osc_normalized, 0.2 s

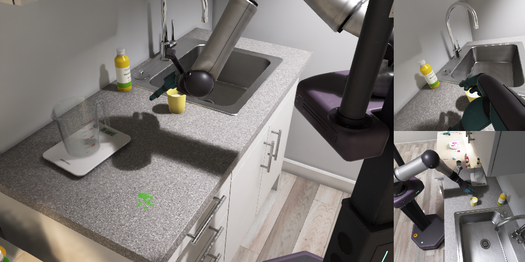R 428 470 1047, 48 61 -63, 80 -60 3, 96, tips 15 -8 124, 21 103 125, 4 102 125, -13 103 122, -27 98 105. Camera -606 659 1642, 78 -23 -59, -28 -96 1

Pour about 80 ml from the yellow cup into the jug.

[0.145, -0.230, -0.038, -0.149, 0.118, 0.080, -0.98, 0.000, 0.000, 0.000, 0.000, 0.000, 0.000, 0.000, 0.000, 0.000, 0.000, 0.000, 0.000, 0.000, 0.000, 0.000]
